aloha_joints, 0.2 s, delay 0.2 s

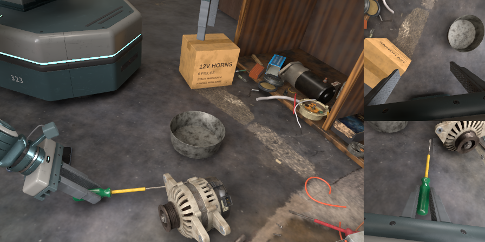R joints -21 42 16 89 81 -52 -59, 448 -540 30, 58 34 -75, 50 -86 0, 24. L joints 77 15 -82 100 78 -97 83, 557 -6 294, 0 0 -100, 0 -100 0, 128. Torso joints 99. Camera 735 -907 627, -19 76 -62, 94 31 10
[1.338, 0.269, -1.425, 1.741, 1.362, -1.688, 1.443, 1.00, -0.372, 0.730, 0.278, 1.555, 1.407, -0.899, -1.022, 0.19, 0.099]

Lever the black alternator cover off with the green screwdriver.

[1.338, 0.269, -1.425, 1.741, 1.361, -1.688, 1.443, 1.00, -0.468, 0.814, 0.383, 1.784, 1.386, -0.974, -0.685, 0.00, 0.099]
